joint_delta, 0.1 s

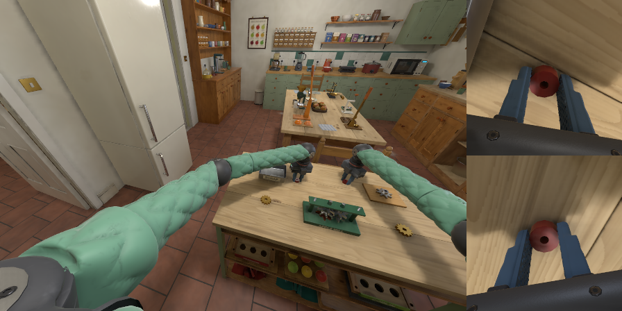R joints 67 34 -69 53 70 -84 -107, 1004 -407 816, 0 0 -100, -83 -55 0, 28. L joints 68 3 -76 56 64 -87 68, 929 -129 816, 0 0 -100, 29 -96 0, 28. Torso joints 724. Base. Camera 152 22 1499, 77 25 -59, 31 -95 -1

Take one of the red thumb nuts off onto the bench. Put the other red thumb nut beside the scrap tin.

R500500500500500500500530 L499501502502500503500515 B500500500
